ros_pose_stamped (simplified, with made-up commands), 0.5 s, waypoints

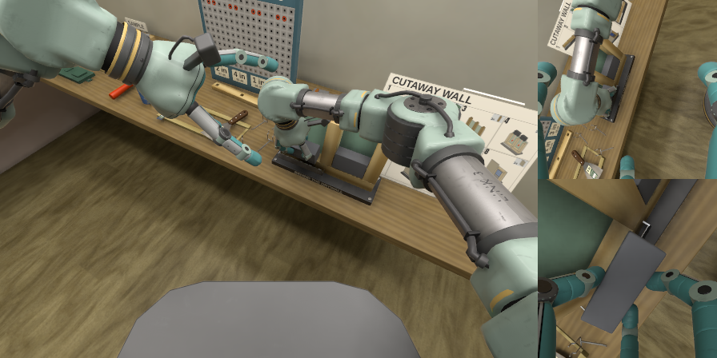R 649 -91 146, 29 -31 -91, -80 44 -40, 42, tips 0 -33 146, 21 16 145, -21 16 145. L 423 40 440, 22 -71 -67, -97 -20 -10, 142, tips 0 82 147, 71 -41 147, -71 -41 147. Base. Head 0 52. Camera 103 1 690, 62 0 -79, 0 -100 0
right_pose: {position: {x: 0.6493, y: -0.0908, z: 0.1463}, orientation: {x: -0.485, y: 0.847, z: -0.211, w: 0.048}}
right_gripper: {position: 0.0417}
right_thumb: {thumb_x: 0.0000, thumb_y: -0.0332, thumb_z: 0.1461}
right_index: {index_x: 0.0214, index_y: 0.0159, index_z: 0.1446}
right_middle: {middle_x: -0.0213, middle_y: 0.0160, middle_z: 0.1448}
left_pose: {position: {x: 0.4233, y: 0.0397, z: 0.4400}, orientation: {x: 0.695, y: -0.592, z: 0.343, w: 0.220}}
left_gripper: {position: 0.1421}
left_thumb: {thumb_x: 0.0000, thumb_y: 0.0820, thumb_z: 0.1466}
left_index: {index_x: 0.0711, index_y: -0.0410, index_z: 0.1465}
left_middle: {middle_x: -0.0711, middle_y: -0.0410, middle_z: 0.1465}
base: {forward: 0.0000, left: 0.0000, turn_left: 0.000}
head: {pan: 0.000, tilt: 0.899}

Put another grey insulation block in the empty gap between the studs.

right_pose: {position: {x: 0.6611, y: -0.0973, z: 0.1465}, orientation: {x: -0.442, y: 0.880, z: -0.175, w: 0.015}}
right_gripper: {position: 0.0269}
right_thumb: {thumb_x: 0.0000, thumb_y: -0.0234, thumb_z: 0.1432}
right_index: {index_x: 0.0177, index_y: 0.0102, index_z: 0.1429}
right_middle: {middle_x: -0.0175, middle_y: 0.0107, middle_z: 0.1424}
left_pose: {position: {x: 0.4232, y: 0.0398, z: 0.4401}, orientation: {x: 0.695, y: -0.592, z: 0.343, w: 0.220}}
